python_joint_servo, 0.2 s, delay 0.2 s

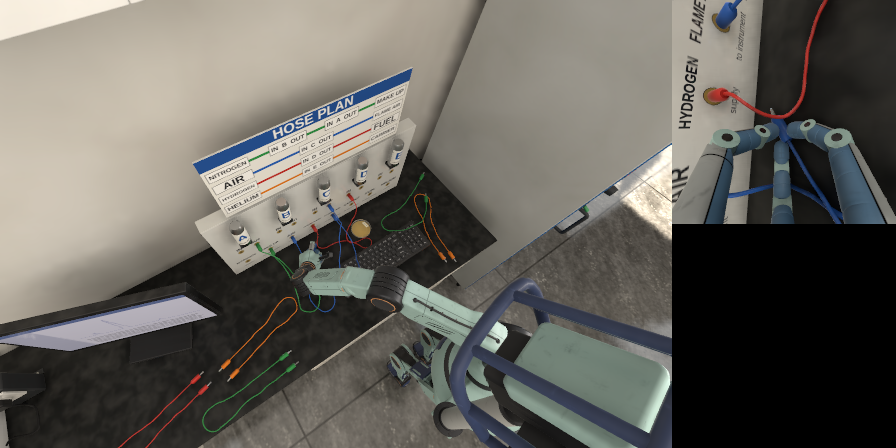R joints -35 64 66 107 -54 123, 634 257 15, 60 -46 -65, -52 39 -76, 13, tips 0 -15 145, 13 5 145, -14 4 145. Torso joints 268. Base. Camera 163 454 1216, 39 -26 -89, -53 -85 1
arm.servo_j([-0.618, 1.113, 1.148, 1.872, -0.949, 2.149])
arm.gripper.move(0.013)
arm.move_thumb(0.000, -0.015, 0.145)
arm.move_index(0.013, 0.005, 0.145)
arm.move_middle(-0.014, 0.004, 0.145)
torso.move(0.268)
base.move(0.000, 0.000, 0.000)

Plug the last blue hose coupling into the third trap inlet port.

arm.servo_j([-0.611, 1.121, 1.135, 1.874, -0.944, 2.139])
arm.gripper.move(0.021)
arm.move_thumb(0.000, -0.015, 0.147)
arm.move_index(0.017, 0.010, 0.146)
arm.move_middle(-0.016, 0.010, 0.147)
